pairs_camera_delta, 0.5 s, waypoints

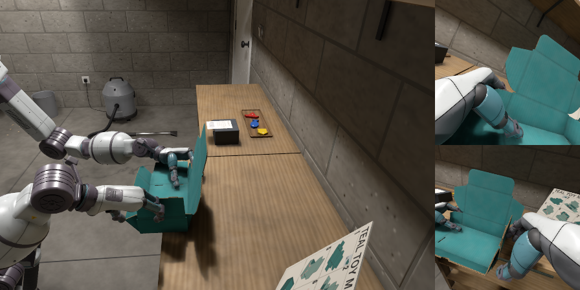R -219 195 838, 11 61 79, 99 -15 -2, 80, tips 22 8 153, 29 109 155, 6 108 154. L -97 117 1116, 43 75 -50, -90 43 -13, 56, tips 26 3 155, 30 -67 153, 6 -80 154. Base. Camera 1568, 1 -86 -51

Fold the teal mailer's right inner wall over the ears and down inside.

R: position x=-20 y=+8 z=+11 rotation rx=-2.3 ry=+1.4 rz=-3.3 grip=-1 thumb thumb_x=+0 thumb_y=+0 thumb_z=+0 index index_x=+0 index_y=+0 index_z=+0 middle middle_x=+0 middle_y=+1 middle_z=+0 | L: position x=+1 y=+12 z=+5 rotation rx=+1.8 ry=+1.0 rz=-1.4 grip=+15 thumb thumb_x=-31 thumb_y=+16 thumb_z=-11 index index_x=-1 index_y=+2 index_z=-1 middle middle_x=+0 middle_y=+0 middle_z=+0 | base forward=+0 left=+0 turn_left=+0.0
